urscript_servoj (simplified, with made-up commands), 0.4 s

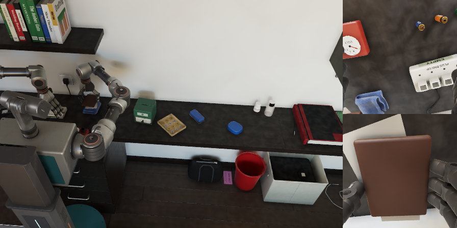R joints 87 13 -83 61 -95 94 140, 636 -46 123, -1 1 -100, 4 100 1, 78, tips 0 -53 145, 23 43 147, 0 42 147, -23 42 147. L joints 113 35 -109 109 -74 79 138, 454 134 183, 0 -1 -100, 36 93 -1, 126, tips 0 76 145, 23 -74 146, 0 -74 146, -23 -74 146. Torso joints 591. Base. Camera -785 -678 1476, 70 5 -71, 9 -100 2
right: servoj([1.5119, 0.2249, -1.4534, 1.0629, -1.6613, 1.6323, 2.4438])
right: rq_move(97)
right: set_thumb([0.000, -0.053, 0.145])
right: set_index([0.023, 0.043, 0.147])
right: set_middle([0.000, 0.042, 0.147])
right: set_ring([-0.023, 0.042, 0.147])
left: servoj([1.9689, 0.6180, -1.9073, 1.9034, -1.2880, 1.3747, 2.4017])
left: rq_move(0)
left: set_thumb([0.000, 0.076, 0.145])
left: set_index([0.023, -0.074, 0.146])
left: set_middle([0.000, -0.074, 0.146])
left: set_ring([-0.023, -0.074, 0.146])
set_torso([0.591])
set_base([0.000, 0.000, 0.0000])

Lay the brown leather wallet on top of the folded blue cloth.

right: servoj([1.4377, 0.1409, -1.4846, 0.8998, -1.7088, 1.5363, 2.3662])
right: rq_move(127)
right: set_thumb([0.000, -0.040, 0.145])
right: set_index([0.023, 0.037, 0.147])
right: set_middle([0.000, 0.037, 0.147])
right: set_ring([-0.023, 0.036, 0.146])
left: servoj([1.9686, 0.6190, -1.9073, 1.9039, -1.2881, 1.3742, 2.4014])
left: set_thumb([0.000, 0.075, 0.145])
